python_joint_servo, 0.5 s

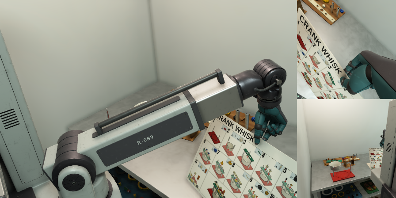R joints 22 105 98 5 -98 -31, 566 -193 1118, -47 -9 -88, 86 16 -48, 0, tips 17 40 121, 23 57 122, 6 53 123, -8 29 65, -17 31 56. Torso joints 696. Base. Camera -70 -682 1701, 42 78 -47, 84 -53 -11
arm.servo_j([0.382, 1.834, 0.098, 0.079, -1.710, -0.549])
arm.gripper.move(0.000)
arm.move_thumb(0.017, 0.040, 0.121)
arm.move_index(0.023, 0.057, 0.122)
arm.move_middle(0.006, 0.053, 0.123)
arm.move_ring(-0.008, 0.029, 0.065)
arm.move_little(-0.017, 0.031, 0.056)
torso.move(0.696)
base.move(0.000, 0.000, 0.000)

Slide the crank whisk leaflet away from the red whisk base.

arm.servo_j([0.381, 1.834, 0.098, 0.078, -1.710, -0.550])
arm.gripper.move(0.033)
arm.move_thumb(0.015, 0.024, 0.122)
arm.move_index(0.023, 0.076, 0.123)
arm.move_middle(0.006, 0.071, 0.123)
arm.move_ring(-0.008, 0.030, 0.074)
arm.move_little(-0.018, 0.031, 0.063)
